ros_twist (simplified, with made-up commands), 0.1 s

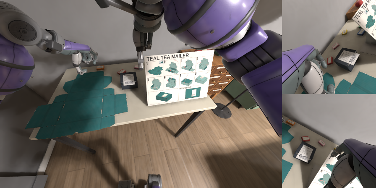R 485 -1 347, 0 0 -100, 100 0 0, 72, tips 15 -12 123, 15 105 124, 6 44 74, -10 40 66. L 526 223 271, 5 -3 -100, -93 37 -6, 27, tips 16 -18 107, 16 -76 108, 6 -43 74, -10 -40 66. Base. Head 0 50. Camera 167 -1 521, 64 0 -77, 0 -100 0

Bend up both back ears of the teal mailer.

right_twist: {linear: {x: 0.000, y: 0.000, z: 0.000}, angular: {x: 0.00, y: 0.00, z: 0.00}}
right_gripper: {position: 0.072}
right_thumb: {thumb_x: 0.000, thumb_y: 0.000, thumb_z: 0.000}
right_index: {index_x: 0.000, index_y: 0.000, index_z: 0.000}
right_middle: {middle_x: 0.000, middle_y: 0.000, middle_z: 0.000}
right_ring: {ring_x: 0.000, ring_y: 0.000, ring_z: 0.000}
left_twist: {linear: {x: 0.000, y: 0.000, z: 0.000}, angular: {x: 0.00, y: 0.00, z: 0.00}}
left_gripper: {position: 0.027}
left_thumb: {thumb_x: 0.000, thumb_y: 0.000, thumb_z: 0.000}
left_index: {index_x: 0.000, index_y: 0.000, index_z: 0.000}
left_middle: {middle_x: 0.000, middle_y: 0.000, middle_z: 0.000}
left_ring: {ring_x: 0.000, ring_y: 0.000, ring_z: 0.000}
cmd_vel: {linear: {x: -0.012, y: 0.152}, angular: {z: 0.07}}
head: {pan: 0.00, tilt: 0.00}
